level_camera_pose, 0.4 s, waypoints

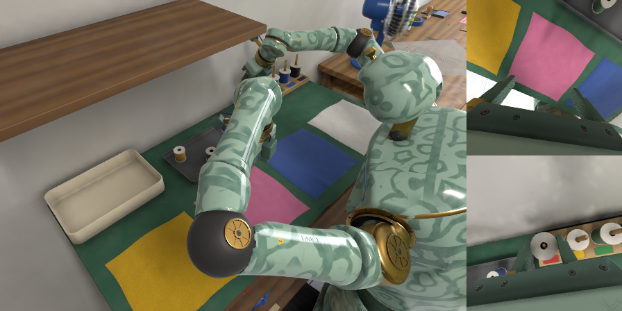R 52 570 991, -37 84 39, 72 0 69, 46. L 45 530 494, 0 100 0, 53 0 85, 110. Base. Camera 1480, 0 69 72, 100 0 0
R513642498463584539572500569046 L511633373500600500553500585110 B500500500

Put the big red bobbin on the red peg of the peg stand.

R513645498463584539572500569042
